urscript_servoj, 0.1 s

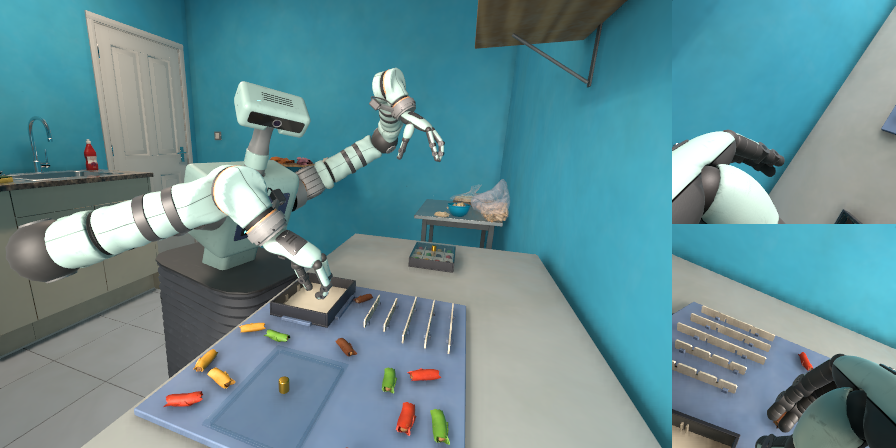R joints 56 85 -14 119 107 -82 78, 555 -256 95, -4 37 -93, 100 1 -3, 14, tips 13 26 105, 18 52 105, 3 52 105. L joints 136 70 -67 98 131 -120 99, 561 159 302, 0 0 -100, -100 0 0, 81, tips 13 10 103, 18 -89 104, 3 -90 105. Torso joints 85. Camera 868 -657 329, -55 80 -24, 82 57 2
servoj([0.9791, 1.4919, -0.2460, 2.0692, 1.8649, -1.4272, 1.3689]) # right
rq_move(212) # right
set_thumb([0.013, 0.026, 0.105]) # right
set_index([0.018, 0.052, 0.105]) # right
set_middle([0.003, 0.052, 0.105]) # right
servoj([2.3679, 1.2195, -1.1650, 1.7043, 2.2816, -2.0932, 1.7317]) # left
rq_move(0) # left
set_thumb([0.013, 0.010, 0.103]) # left
set_index([0.018, -0.089, 0.104]) # left
set_middle([0.003, -0.090, 0.105]) # left
set_torso([0.085])

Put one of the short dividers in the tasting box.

servoj([1.2250, 1.4312, -0.5165, 2.0396, 1.8170, -1.4029, 1.3741]) # right
rq_move(214) # right
set_index([0.018, 0.052, 0.106]) # right
servoj([2.3633, 1.2206, -1.1644, 1.7071, 2.2791, -2.0895, 1.7307]) # left
set_torso([0.086])
